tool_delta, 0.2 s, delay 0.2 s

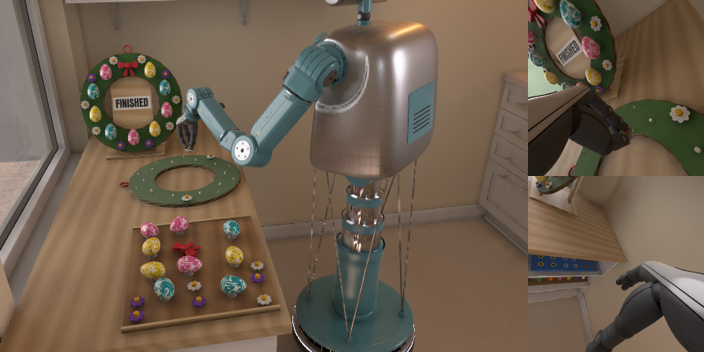R 125 518 1810, 0 100 0, -77 0 64, 96, tips 15 -12 123, 21 106 124, 4 106 125. L -273 625 1515, 0 100 -1, 72 -1 -69, 3, tips 14 -33 124, 23 -50 125, 6 -52 125. Base. Camera 719, 0 44 90, 100 1 0

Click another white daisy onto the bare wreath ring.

R500500500500500500500 L529426518502501504497t501493498i500500499m500502499
